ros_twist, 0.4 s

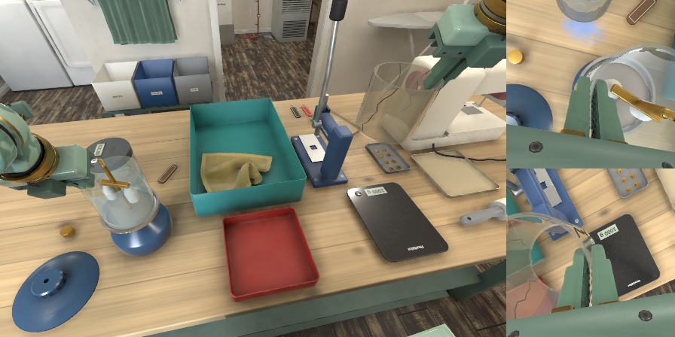R 431 -427 363, 37 -14 -92, -32 -95 1, 5. L 496 223 207, 46 -1 -89, -4 -100 0, 4. Base. Head -14 46. Camera 126 -20 553, 67 -17 -72, -25 -97 0

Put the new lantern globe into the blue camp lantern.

right_twist: {linear: {x: 0.000, y: 0.000, z: 0.000}, angular: {x: 0.00, y: 0.00, z: 0.00}}
right_gripper: {position: 0.000}
left_twist: {linear: {x: 0.000, y: 0.000, z: -0.012}, angular: {x: 0.00, y: 0.00, z: 0.00}}
left_gripper: {position: 0.000}
cmd_vel: {linear: {x: 0.000, y: 0.000}, angular: {z: 0.000}}
head: {pan: 0.00, tilt: 0.00}
